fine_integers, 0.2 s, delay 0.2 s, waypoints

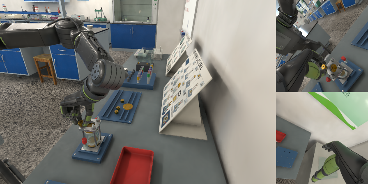R 502 -149 423, 0 0 -100, 100 0 0, 96, tips 15 -12 123, 21 106 124, 4 106 125, -13 107 122, -28 104 102. L 447 232 135, -10 -11 -99, 99 -5 -9, 14, tips 15 -32 125, 24 -61 126, 6 -60 126, -10 -40 66, -22 -39 60. Base. Camera 787 -55 467, -38 79 -48, 90 44 1
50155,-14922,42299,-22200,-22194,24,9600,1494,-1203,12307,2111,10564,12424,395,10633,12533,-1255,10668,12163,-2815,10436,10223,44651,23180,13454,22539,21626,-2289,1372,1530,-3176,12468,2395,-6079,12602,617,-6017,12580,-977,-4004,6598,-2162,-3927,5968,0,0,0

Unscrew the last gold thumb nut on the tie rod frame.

50180,-14911,42302,-22204,-22199,17,9600,1492,-1200,12307,2112,10562,12425,393,10631,12533,-1256,10666,12164,-2815,10434,10224,44737,23259,13476,22531,21672,-2185,0,1521,-3791,12283,2297,-5671,12405,618,-5769,12404,-980,-3999,6585,-2062,-3927,5868,25,3,-11
